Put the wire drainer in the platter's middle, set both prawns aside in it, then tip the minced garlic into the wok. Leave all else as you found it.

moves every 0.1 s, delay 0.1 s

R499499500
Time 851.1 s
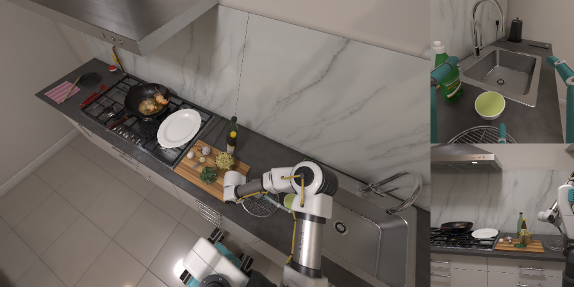C558 R586722313593532483470541414175t500404700i583548700m417548700e568626297

R493500499503500501500t500506500i495497500m505497500
R484502499506501504500t500512500i490494500m510494500
R472505498511502507500t500512500i490494500m510494500
R462507498516503510500t500511500i491495500m509495500
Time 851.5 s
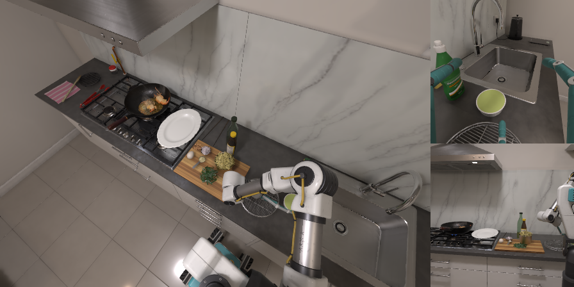C558 R582723313592537484468545417156t500416700i573542700m427542700e567625297

R456508498519503512500t500511500i490495500m510495500
R454509497520503513500t500511500i491495500m509495500
R453509497520503513500t500511500i491495500m509495500
R454510497520504513500t500511500i491494500m509494500
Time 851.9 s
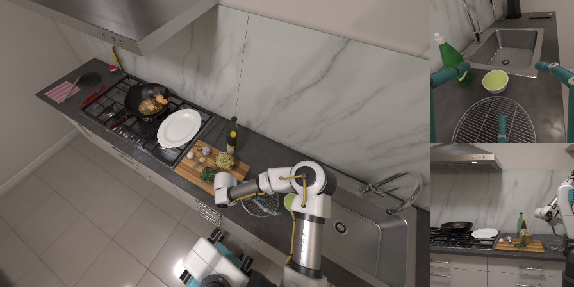C558 R566727312585552492458558430129t500430700i562536700m438536700e566624297

R453510497520504514500t500511500i491494500m509494500
R453510497520504514500t500511500i490494500m510494500
R454510496520503513500t500511500i490495500m510495500
R454511496520503513500t500511500i490495500m510495500
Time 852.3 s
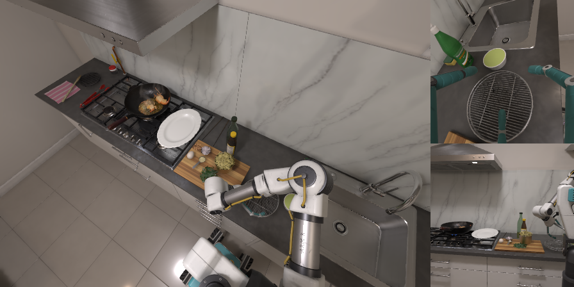C558 R550732312575566503445565447100t500445700i549528700m451528700e564624297

R454511496520503513500t500512500i490494500m510494500e493510505
R454511496520503514500t500512500i490494500m510494500e498521507
R457511496518503513500t500512500i490494500m510494500
R464509497516503511500t500512500i489494500m511494500e495519506
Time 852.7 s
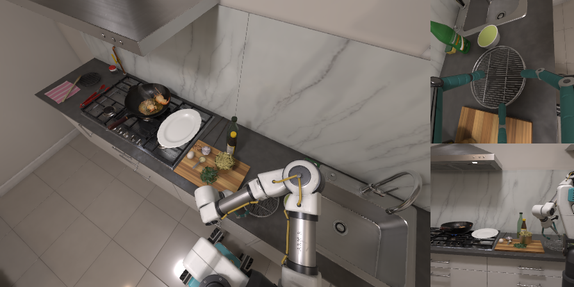C558 R534737312565574517433566465070t500461700i537521700m463521700e562630299

R474506498511502507500t500511500i489494500m511494500e495512504
R485503499506501504500t500506500i495497500m505497500e497508502
Rt500503500i495497500m505497500e501504501
Rt500505499i495497499m505497499
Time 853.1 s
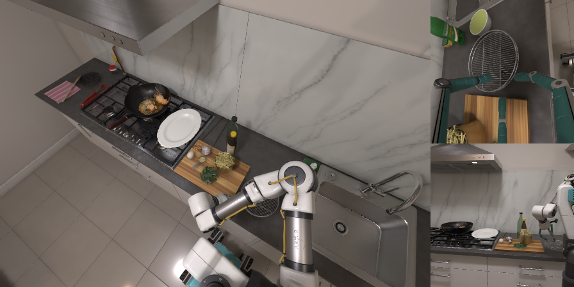C558 R528738312560577523429564472048t500471700i527516700m473516700e561632301

Rt500510498i489493497m511493497
R499499499t500499500i499500500m501500500
hold
hold
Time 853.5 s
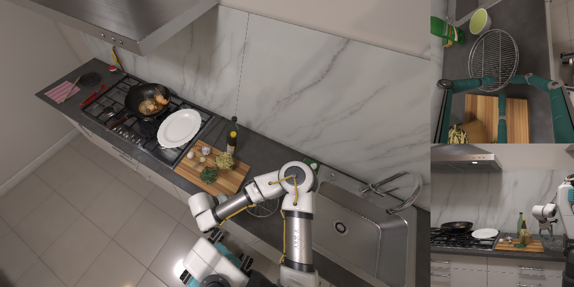C558 R528738312560577523429564472040t500473699i523513699m477513699e561633301

R499499499i502501500m498501500
hold
R498499499
hold
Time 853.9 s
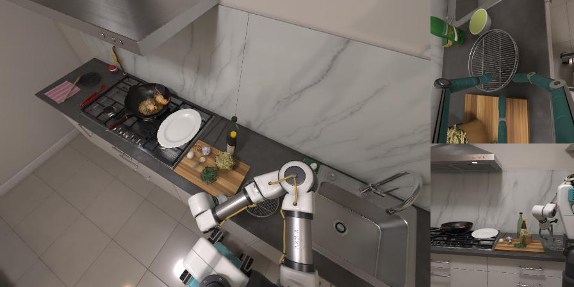C558 R528738312560577523429564472044t500472700i524514699m476514699e561633301

R499499499
hold
hold
R502507501e503507501
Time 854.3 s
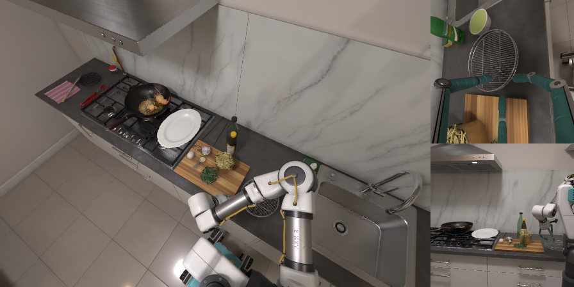C558 R527738312560577523429564472044t500472700i524515699m476514699e561633301

R505516502e504513502
R509527504e507522504
R511534506e511532504
R512538506e520547503
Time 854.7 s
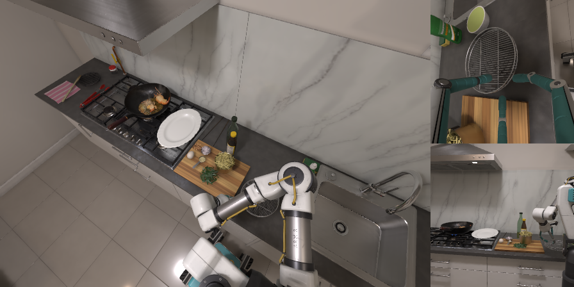C558 R530746314560577523429564472044t500472700i524515699m476514699e563639302

R513540506e523554501
R512536505e519545500
R510530504
R506522502e509522498
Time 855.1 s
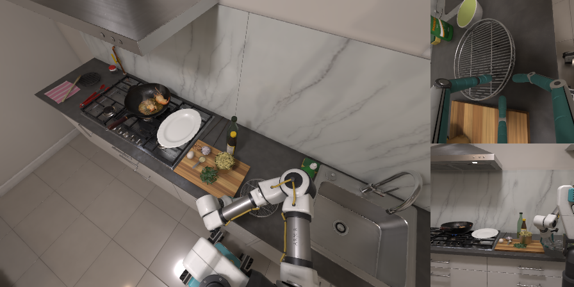C558 R534758315560577523429564472044t500472700i524515699m476514699e568654302

R504514501e507517498
Re507512498
hold
R499500500
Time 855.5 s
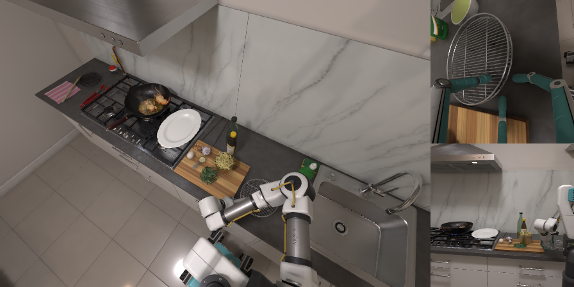C558 R536763316560577523429564472044t500472700i524515699m476514699e570659301

hold
R499499500501500500500
hold
hold
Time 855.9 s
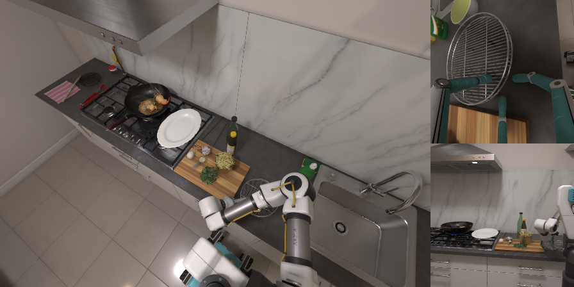C558 R536762316560576524429564473044t500472700i524515699m476514699e570659301

hold
Rt500505500i496497500m504497500
hold
Rt500505500m504498500
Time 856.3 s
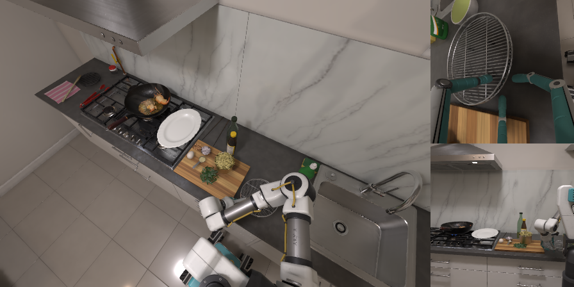C558 R536762316560576524429564473036t500476700i521512699m478512699e570659301

Rt500505500i496498500m504498500
Rt500505500i496498500m504498500
Rt500505500i496498500m504498500
Rt500505500i496498500m504498500
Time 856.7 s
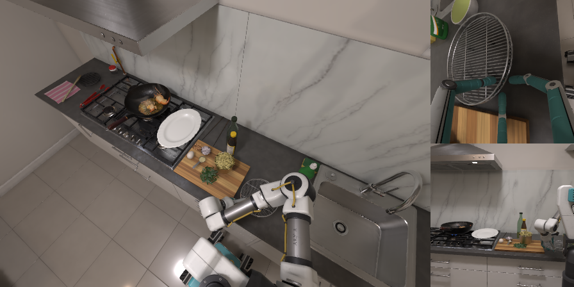C558 R536762316560576524429564473025t500482700i517510699m483510699e570659301

Rt500505500i496498500m504498500
Rt500505500i496498500m504498500
Rt500505500i496498500m504498500
Rt500505500i496498500m504498500
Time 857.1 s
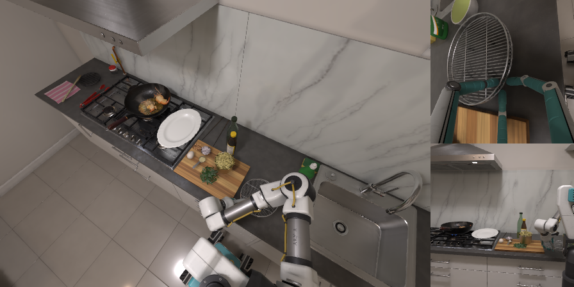C558 R536762316560576524429564473014t500488700i512507699m488507699e570659301

Rt500505500i496498500m504497500
Rt500501500i496497500m504497500
Rt500500499i496497500m504497500
Rt500500499i496497500m504497500
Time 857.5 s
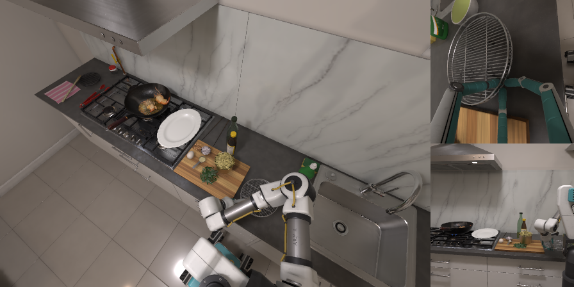C558 R536762316560576524429564473007t500489700i508506700m492505700e570659301

Ri496497500m504497500
Rt500501500i495496500m505496500
Rt500508497i492494496m508494496
Rt500522491i475485486m525485486
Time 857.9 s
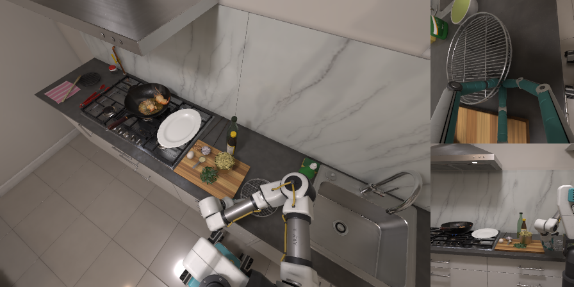C558 R536762316560577524429564473003t500488700i505504700m495503700e570659301

Rt500535482i460477473m539477473
Rt500537481i457474470m543475470
hold
Rt500534484
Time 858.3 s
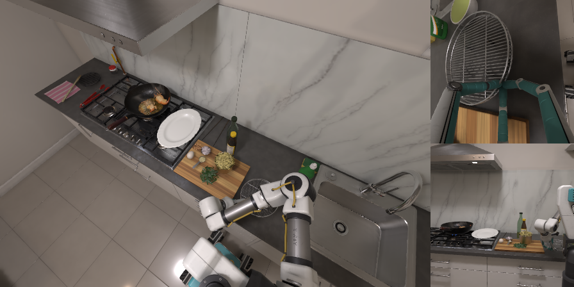C558 R536763316560577524428564473000t500492697i503504699m497504699e571659301

hold
hold
R499489500500500499500
R499477500
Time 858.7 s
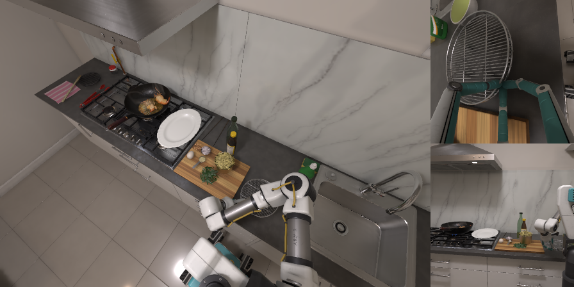C558 R536762316560577524428564473000t500492697i503504699m497504699e571659301

R499463500501500498500
R499453500501500497500
R500446503501500496500
R501442505e506463495
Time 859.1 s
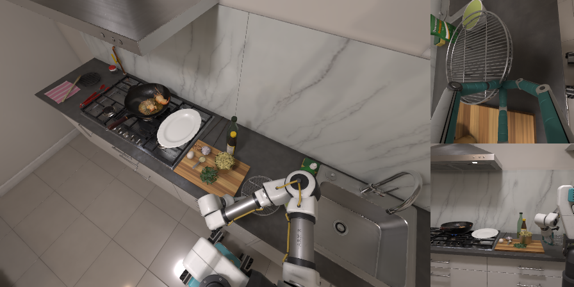C558 R536748316561575524430566473000t500492697i503504699m497504699e573650301

R504440508501500497500e502448492
R506440511501500497500e498437489
R506446511e494436486
R504456509e497451487
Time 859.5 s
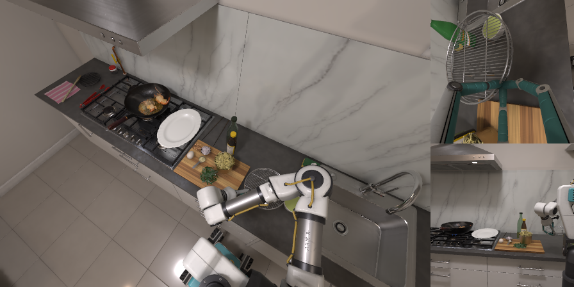C558 R538728320563574525431568473000t500492697i503504699m497504699e573632297

R502472506500500498500
hold
hold
hold
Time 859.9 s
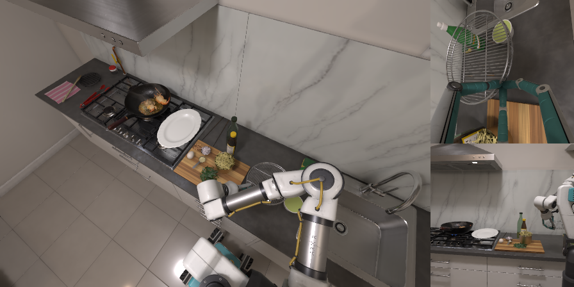C558 R539722322564573525432568473000t500492697i503504699m497504699e573625295

hold
B500501500
B499506500
B498512501
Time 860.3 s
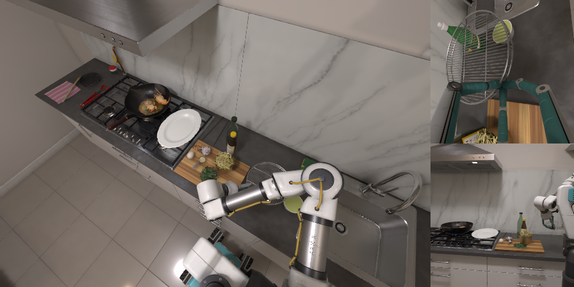C558 R539721322564573525432568473000t500492697i503504699m497504699e572625296

B497519502
B497526502
B496532503
B495537503
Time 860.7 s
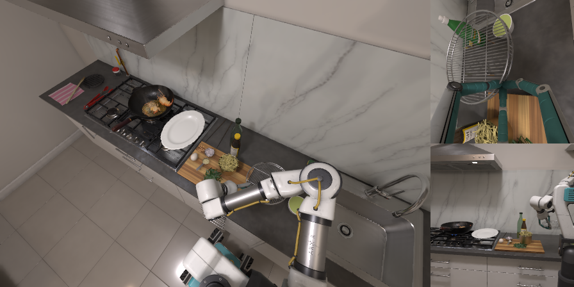C558 R537722323564573525432568473000t500492697i503504699m497504699e569625297

B493542504
B493547504
B492552504
B492557505
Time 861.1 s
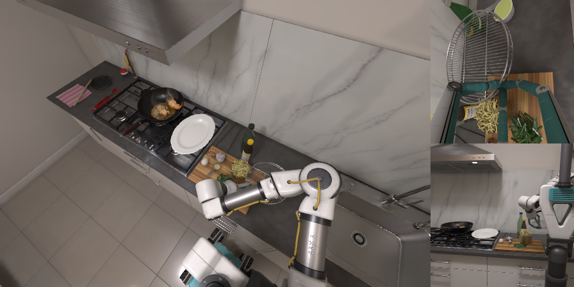C558 R537722323564573525432568473000t500492697i503504699m497504699e570625297

B491561505
B491564505
B490567506
B490569506
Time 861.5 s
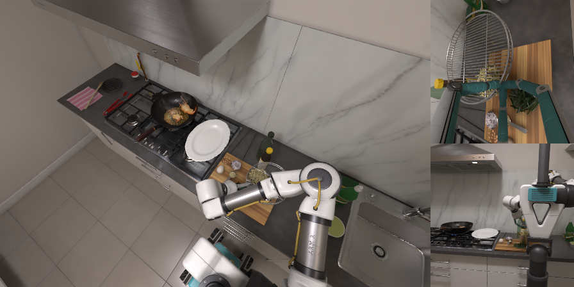C558 R538722323564573525432568473000t500492697i503504699m497504699e571625296

B489571506
B489573506
B489574507
B489574506
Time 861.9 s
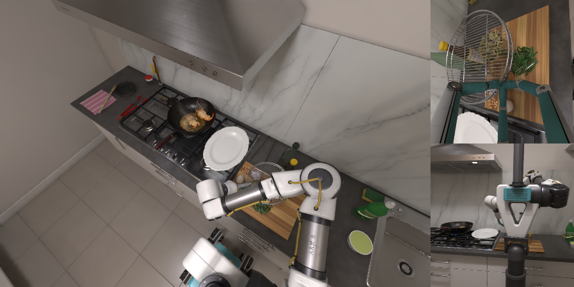C558 R538722322564573525432568473000t500492697i503504699m497504699e571625296

B489573506
B489573506
B490571506
R499499499 B490569506
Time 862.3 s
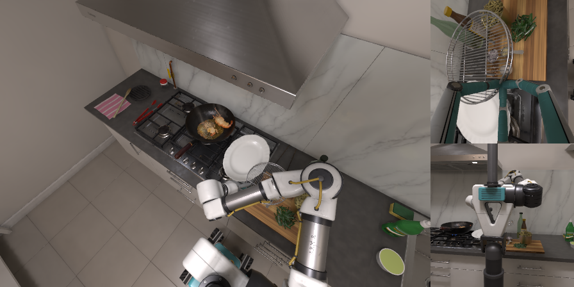C558 R539721322564573525432568473000t500492697i503504699m497504699e573625295

B490566506
B490563506
B491560505
B492556505
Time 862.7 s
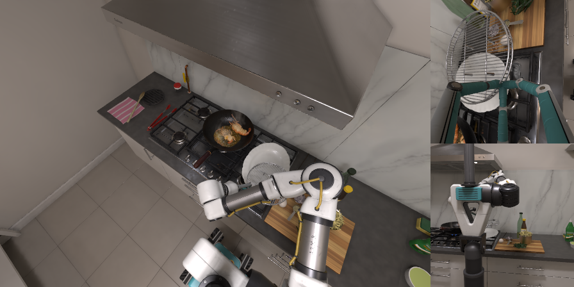C558 R539722321564573525432569473000t500492697i503504699m497504699e574625295

B493551504
B493546504
B494540503
B495535503
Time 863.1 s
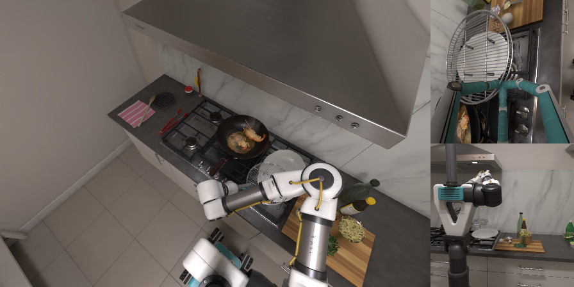C558 R540722321564573525432569473000t500492697i503504699m497504699e574625294

B496529503
B497523502
B498517501
B498511501
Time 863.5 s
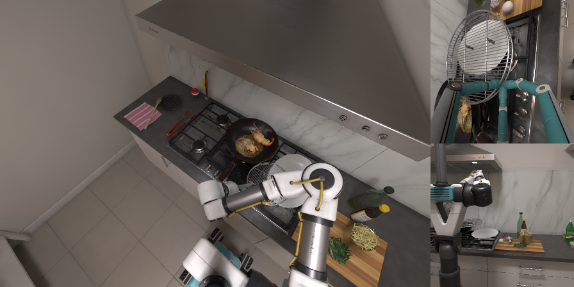C558 R540722321564573525432569473000t500492697i503504699m497504699e575625294

hold
hold
B500501500
B500503500
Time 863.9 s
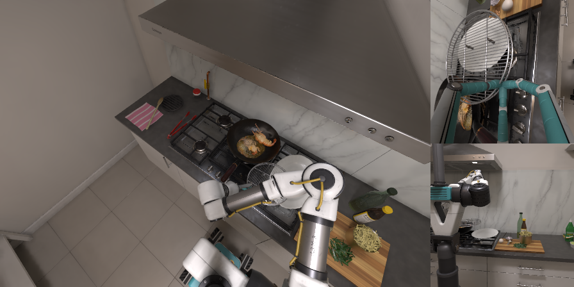C558 R540722321564573525432568473000t500492697i503504699m497504699e574625294

B500504500
B499505500
B499506501
B499507501
